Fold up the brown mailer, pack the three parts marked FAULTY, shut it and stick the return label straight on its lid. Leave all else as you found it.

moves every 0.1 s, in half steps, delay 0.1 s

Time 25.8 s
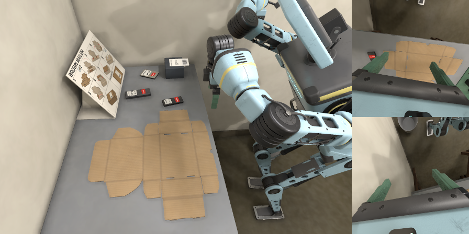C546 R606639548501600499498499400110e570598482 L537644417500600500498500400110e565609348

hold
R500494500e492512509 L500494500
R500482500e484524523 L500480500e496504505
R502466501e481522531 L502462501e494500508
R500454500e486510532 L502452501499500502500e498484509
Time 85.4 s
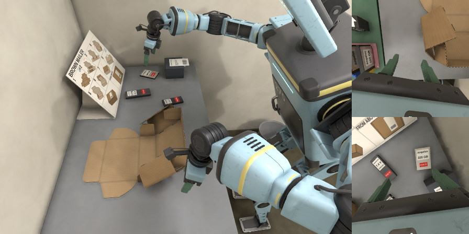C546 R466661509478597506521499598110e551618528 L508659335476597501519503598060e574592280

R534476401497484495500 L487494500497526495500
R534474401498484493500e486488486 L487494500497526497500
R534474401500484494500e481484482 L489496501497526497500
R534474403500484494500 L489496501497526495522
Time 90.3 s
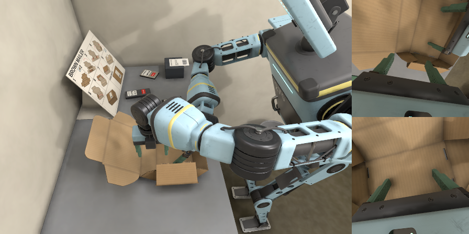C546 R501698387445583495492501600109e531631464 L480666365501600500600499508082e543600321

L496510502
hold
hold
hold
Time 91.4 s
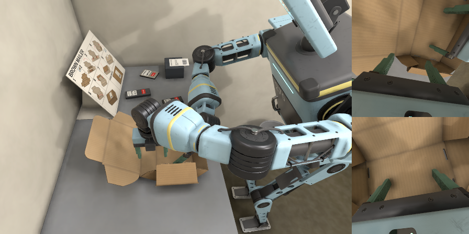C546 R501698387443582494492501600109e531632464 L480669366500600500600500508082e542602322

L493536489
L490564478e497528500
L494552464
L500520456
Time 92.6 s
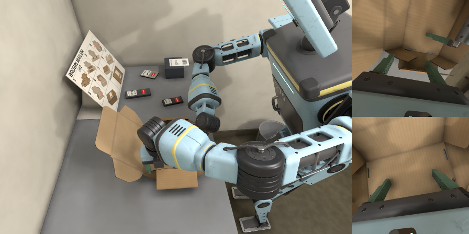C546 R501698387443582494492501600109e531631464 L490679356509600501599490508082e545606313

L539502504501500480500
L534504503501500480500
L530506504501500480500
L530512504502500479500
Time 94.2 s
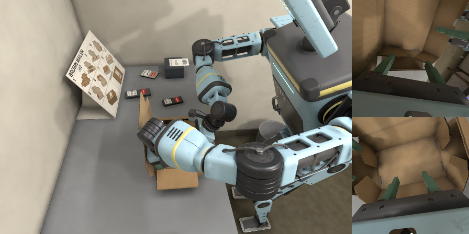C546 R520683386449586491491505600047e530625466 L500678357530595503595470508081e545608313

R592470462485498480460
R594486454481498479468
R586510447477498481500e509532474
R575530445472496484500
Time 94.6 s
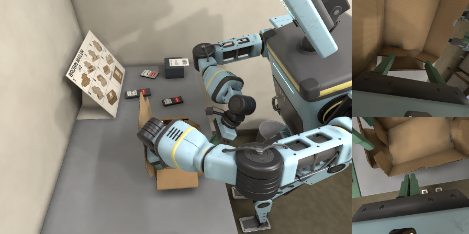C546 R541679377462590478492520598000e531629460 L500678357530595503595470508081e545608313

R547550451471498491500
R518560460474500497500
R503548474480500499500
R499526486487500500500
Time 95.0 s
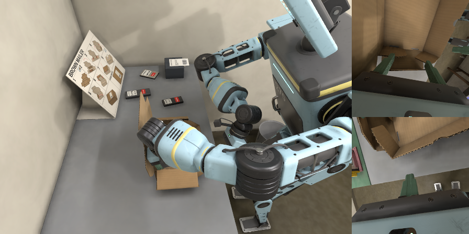C546 R548688368466586463493537593000e534639459 L500678357530595503595470508081e545608313

R497512495
hold
hold
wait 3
R494502498
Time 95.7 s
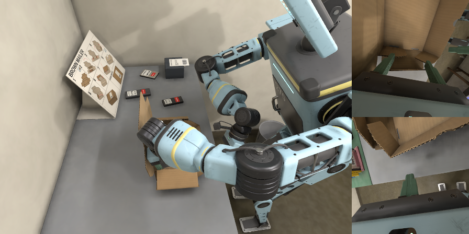C546 R548690367466585459493541591000e535642461 L500678357530595503595470508081e545608313

hold
hold
hold
R457504490498498499500e495488509
R422502481497498500500e491482514
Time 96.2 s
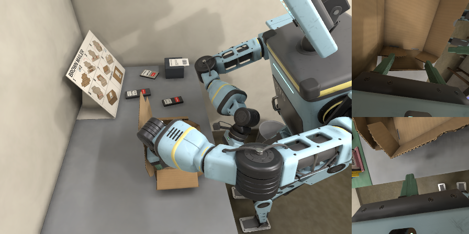C546 R546691367466585459492541591000e534641461 L500678357530595503595470508081e545608313

R428492486e493482512
R451482493498500499500e492484509
R459482496e494482508 L503522500
R461486496
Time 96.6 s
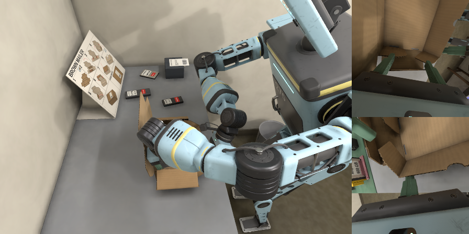C546 R533688364466584458492542590000e533637463 L500678357530595503595470508081e545608313

R461490496
R466494497 L503522500500500497500
R473498498 L504526498498500509500
R481500497 L503528497498502521500
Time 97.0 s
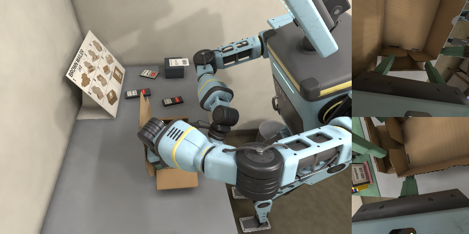C546 R526686364466584458492542590000e532635464 L500678358527596503596473509081e546607311

R488500498 L504530495497502529500e518484466
L505530497498500530500
L506524500498500524500
L504522498499500517500
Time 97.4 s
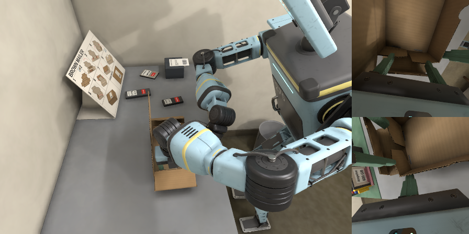C546 R524686364466584458492542590000e532635464 L500681357503600501600497509082e550602304

L506526500
L508528499499500502500
R500502500
hold
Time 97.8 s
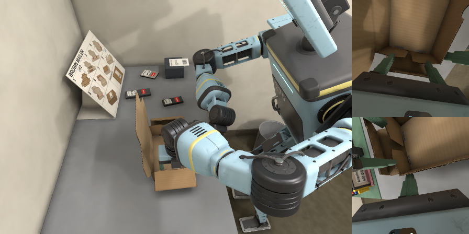C546 R524686364466584458492542590000e532635464 L500681357498600500600502509081e551602303

hold
hold
R501500498
hold
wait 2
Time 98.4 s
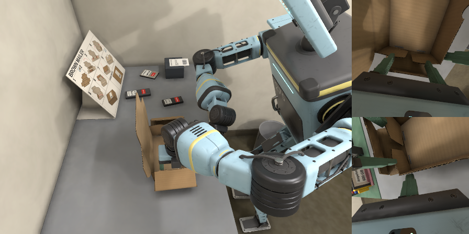C546 R525686364466584458492542590000e532635464 L500681357498600500600502509081e551602303

R522490536500498500500 L508528499499500502492
R539482575500498497500
R522484595498498496500e497488597
R499492601498496493500e504484610
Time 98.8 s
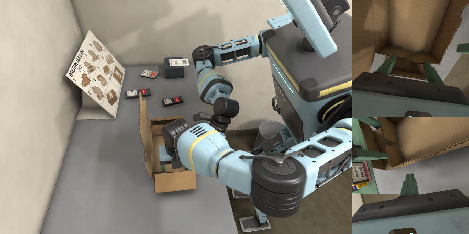C546 R530683374467584457491543590000e532635471 L500681357498600500600502509072e551602303

R488494605498496493500e513484618
R485496605498496493500e523484619
R485496605498496493500e533480616
R485494605498496493540e542478614
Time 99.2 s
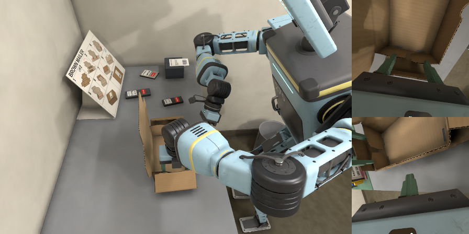C546 R527682400473584454490545589000e537630503 L500681357498600500600502509072e551602303

R483496604494496495540e555480614
R482498602490498497540e569484613
R479500600482502500540e586492612
R471500591472506505529e594494603
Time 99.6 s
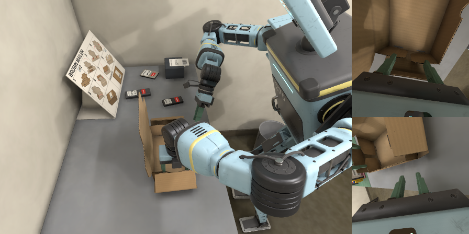C546 R523681423475580446490553584044e553627528 L500681357498600500600502509072e551602303

R446504570474508507500
R420506542478508508500
R402506511485506506500
R397506489492504504500e463500469
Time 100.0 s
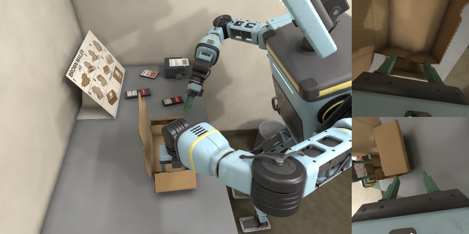C546 R508682433468569435491566574058e561627535 L500681357498600500600502509072e551602303

R403504476495502503500e454500459
R417504475495502503500e458506457
R445504482
R468500489
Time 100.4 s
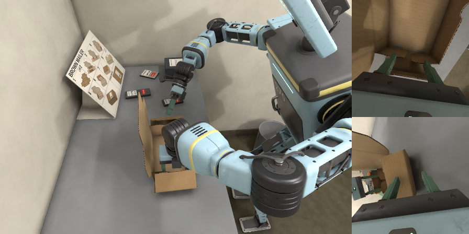C546 R490682428466565433491569572058e552628527 L500681357498600500600502509072e551602303

R487500494500502500500
hold
hold
hold
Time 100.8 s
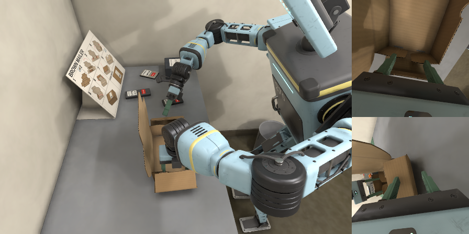C546 R489682428465565433492569572058e551628526 L500681357498600500600502509072e551602303

R490502484493498499500 L506526500500500500493
R485500469488498498500
R490500463
R498500462
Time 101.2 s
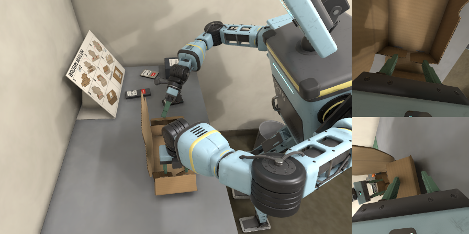C546 R487682423466562429492573568058e550630524 L501682357498600500600502508065e551602303

R502496463504500501500
R504490464509500502497
R504490464519500503500
R504494464527500502500e466474456
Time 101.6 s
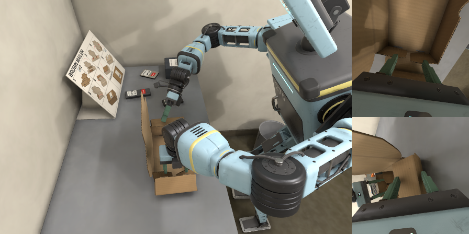C546 R488680415466567434491567573055e544629517 L501682357498600500600502508065e551602303

R502504463536500504500e460470442
R501514467542500506497
R500520479537500505500
R499520492531500503494
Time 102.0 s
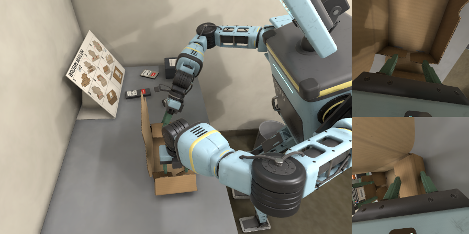C546 R488682408463581455488544589052e536624504 L501682357498600500600502508065e551602303

R497522500530502502500
R499526502531500503490
R499528504530500504500
R499528502526500503500
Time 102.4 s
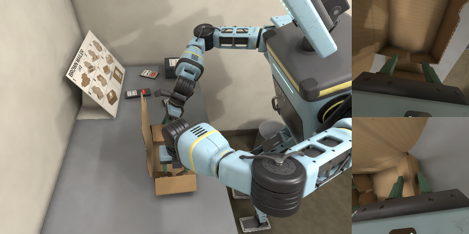C546 R488686409460588473488525596037e533622497 L501682357498600500600502508065e551602303

R497520503516500500500
R499508502506500500500
hold
R498502499
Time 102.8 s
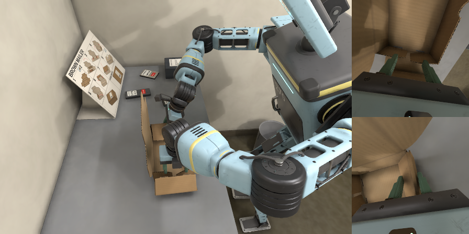C546 R488689409459589481488515598037e532622492 L501682357498600500600502509065e551602303

R498504499503500500491
R499508502517500501500e492486472
R497512503529500503490
R497516503521500502500
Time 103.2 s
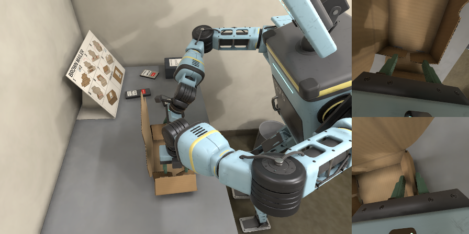C546 R488690411458590492488503599020e530619487 L501682357498600500600502508065e551602303

R499520502506498500490
R499524504501500498489
R500528503
R500530503501500498500
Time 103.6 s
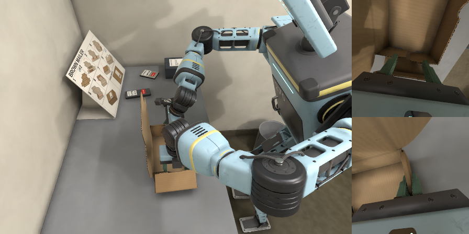C546 R488692411458590495487500599010e530620486 L501682357498600500600502508065e551602303

R500530503
R500528503
R499528502
R499528502
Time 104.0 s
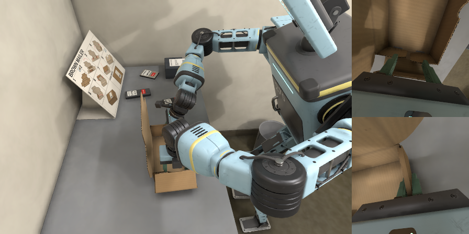C546 R488696411458591494487501599010e531623486 L501682357498600500600502508065e551602303

R497532503
R497538503
R497540503
hold
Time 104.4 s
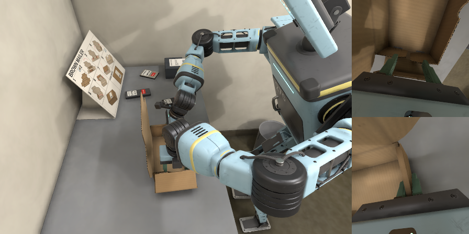C546 R488697411460591494487501599010e531623486 L501682357498600500600502508065e551602303

R495538503
hold
hold
hold
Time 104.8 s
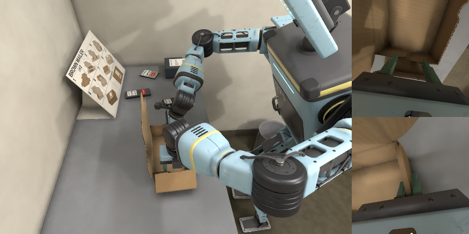C546 R489698411462592494487501599010e531624485 L501682357498600500600502509065e551603303

hold
R494518495501502511516
R495504488
R496496483
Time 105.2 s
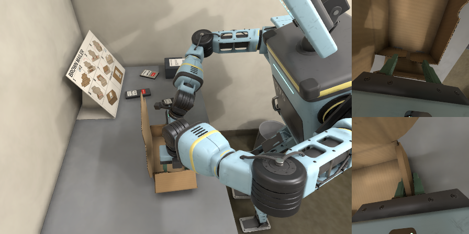C546 R489697411461592494487501599026e530623485 L501682357498600500600502508065e551602303

R495494488501502508500
R495498496e500492494
L503522497499500502500
hold
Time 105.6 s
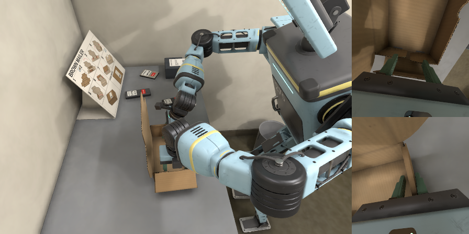C546 R488696410458591495487500599026e530622484 L501682357498600500600502508065e551602303

hold
hold
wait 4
R499504502500500500491 L505476497
R499504504500500500483 L508432496499496502500
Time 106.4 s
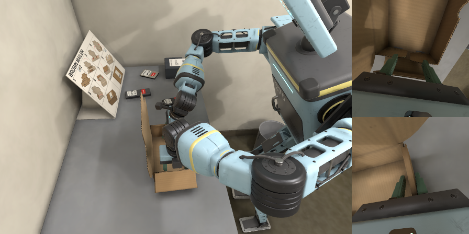C546 R488696410458591495487500599026e530622484 L501682357498600500600502508065e551602303

R499506507 L504410498505482504500
R498506512 L507428498510466501500e522462480
L505454494514450499500
L502476491516440500493
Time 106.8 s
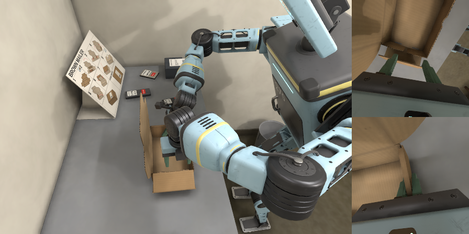C546 R488696411458591494487500599009e531622485 L503665356497600505596502527065e556593297

L502490488518436500500
L501492490518436500500
L501496490516436500500
L502498491516436500500e526494475
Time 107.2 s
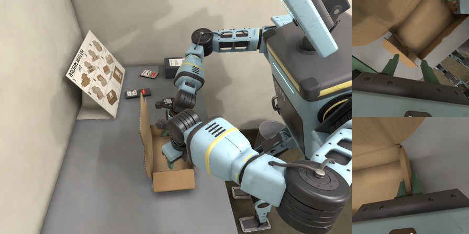C546 R488696411458591494487500599009e531622485 L503662354492598515572495569058e561594291

L501498490518434500500
L500498487520434498500
L499500486520436501500
L499506483521438502500
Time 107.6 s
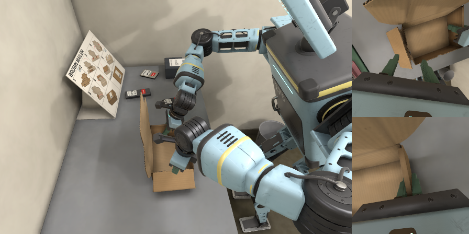C546 R488696411458591494487500599009e530622485 L503661351483596523531483594058e568594285

L497510479526440503500
L493520474532444506500e543524461
L488542461542460512500e558548452
L482562453550478521500e569568449
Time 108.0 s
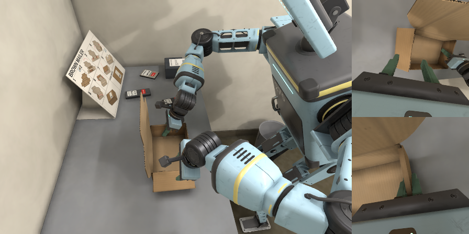C546 R488696411458591494487501599009e530622485 L502663347469590530493466594058e574597278

L477574468546488523500
L474566494539492519500
L481550505527496512500
L487528503515496507500
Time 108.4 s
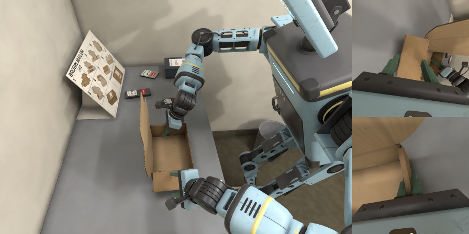C546 R488696411458591494487500599009e531622485 L497679341452569555490434574058e584614271

L494512500
hold
hold
hold
hold
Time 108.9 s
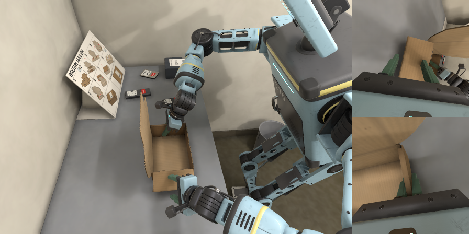C546 R488696411458591494487500599009e531622485 L496681341450565557491430571058e584615271

L500502503
hold
hold
hold
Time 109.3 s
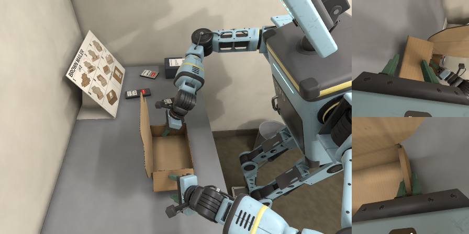C546 R488696411458591494487500599009e531622485 L496681342450565557491430571058e584615271

L490512502504502501500
L484522507512504502500
L486518520
L491502532502502501500
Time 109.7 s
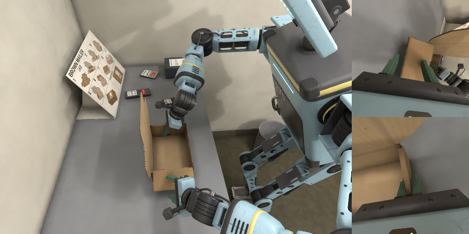C546 R488696411458591494487500599009e531622485 L494684344451562561492427568058e582620273

L493490536497502500500
L496486530496500499500
L497482526
L498484524494500498497
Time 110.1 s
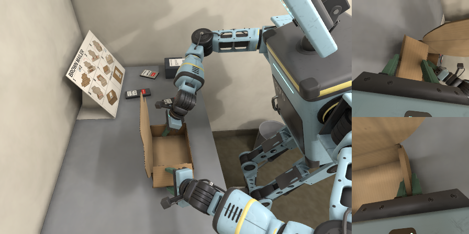C546 R488696411458591494487500599009e531622485 L493681351451563560493428569058e577615275

L498490527484500497500
L497494531471500497500e455450532
L496504533463500495500e451458540
L494514532458500494500
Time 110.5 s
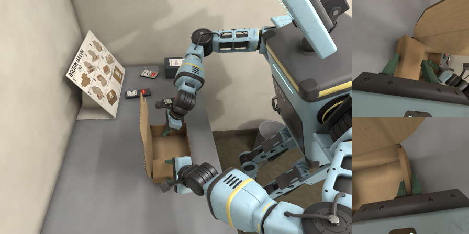C546 R488696411458591494487500599010e530622485 L493680357453575547491443582058e568606282

L493518520463500498495
L498522506469498497491
L500524500470498496500
L500524497470500496490e467486540
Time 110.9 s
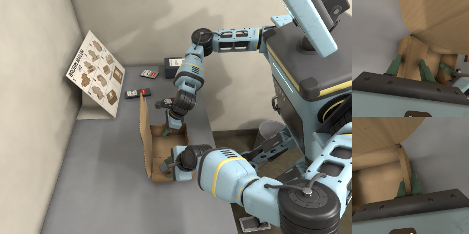C546 R488696411458591495488500599009e531622485 L492684360454585526490466594047e560603291

L500526494470500496500
L501526496473500495500
L501520496484500497500
hold
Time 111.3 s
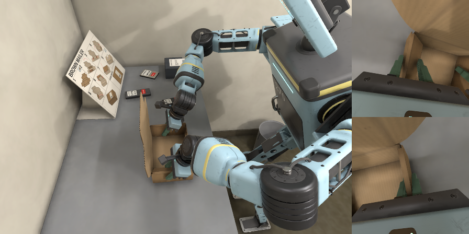C546 R488696411458591495488500599009e531622485 L493688359456589510489484598037e555601297

hold
hold
hold
L500506494483500499491e488510514
L499512492469500497482
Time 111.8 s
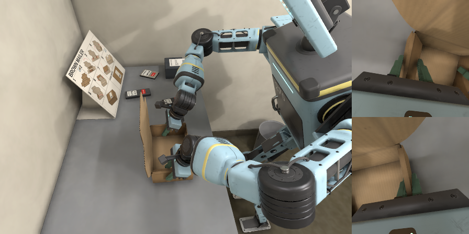C546 R488696411458591495488500599009e531622485 L493689359456589509489485598037e554602298

L500516494477500496500
L500516497493500499490
L501522493
L502528494501500498500
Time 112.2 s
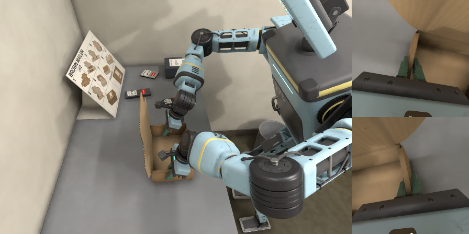C546 R488696411458591495488500599009e530622485 L492691357457590495489500599010e551603302

L501530496
L501528496
L501526498
L501526498
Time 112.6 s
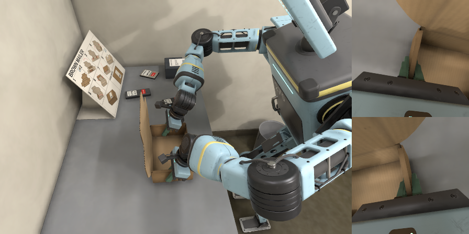C546 R488696411458591495488500599009e530622485 L493695357457590496489500599009e551606302

L501528498
L500534497
L500538497
L500540497
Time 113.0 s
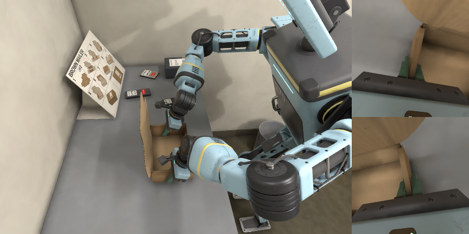C546 R488696411458591495488500599009e530622485 L493697357459591496489500599010e550607303

L498540496
hold
hold
hold
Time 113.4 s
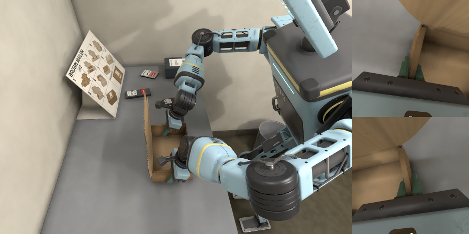C546 R488696411458591495488500599009e530623485 L493697357461592496489500599010e550607303

R498506499500500500540 L495516496498502509540
R498502499500500500540 L495492496498500509540
R498476499502500501540 L495466496498500512540e509478489
R497446500500500503529 L496442499499500510535e512462489
